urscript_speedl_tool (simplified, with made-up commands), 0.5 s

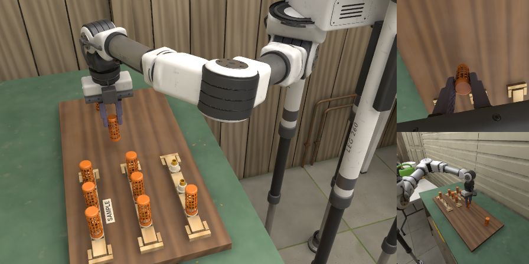R -213 591 805, -1 100 0, 95 1 30, 24. Base. Camera 702, 0 62 79, 100 0 0

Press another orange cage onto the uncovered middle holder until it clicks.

speedl(in_tool([-0.193, 0.108, -0.029, 0.00, 0.00, 0.00]), a=5)
rq_move(222)
set_base([0.000, 0.000, 0.000])
